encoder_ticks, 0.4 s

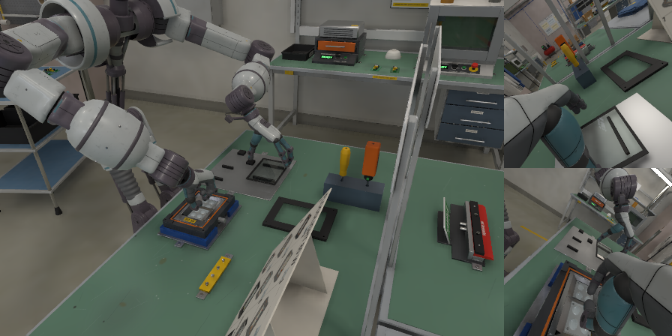R joints -62 124 39 100 153 -33 -98, 583 -271 858, 1 9 -100, 4 100 9, 2, tips 24 42 133, 27 75 135, 9 54 92. L joints 76 39 -85 114 24 -81 85, 650 59 871, 2 0 -100, -99 -10 -2, 119, tips 21 17 150, 30 -133 152, 6 -133 153. Torso joints 524. Base. Camera 1210 -995 1550, -44 73 -51, 87 50 -3
1339,3459,2495,3181,3791,1672,938,2,24,42,133,27,75,135,9,54,92,2913,2490,1075,3341,2323,1126,3016,119,21,17,150,30,-133,152,6,-133,153,524,0,0,2048

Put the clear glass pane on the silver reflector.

1386,3448,2482,3203,3774,1654,974,3,24,41,133,27,75,135,9,54,93,2913,2490,1075,3340,2324,1127,3015,119,22,17,150,30,-133,152,6,-134,153,524,0,0,2048
